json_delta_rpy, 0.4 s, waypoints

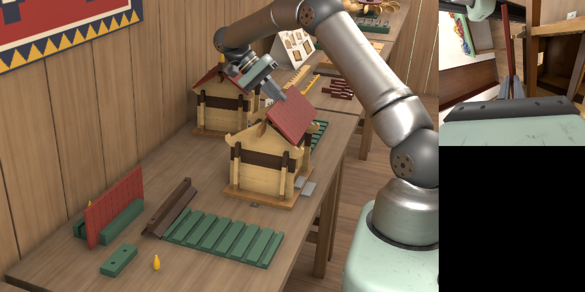R 423 -344 278, -75 1 -67, 67 0 -75, 7. Base. Camera 73 950 787, 34 -83 -45, -92 -39 1

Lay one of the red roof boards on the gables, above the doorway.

{"arm": {"position": {"x": -0.1, "y": -0.2, "z": -3.9}, "rotation": {"roll": -0.1, "pitch": 0.2, "yaw": 0.0}, "grip": 0.00}, "base": {"forward": 0.0, "left": -0.3, "turn_left": 0.0}}
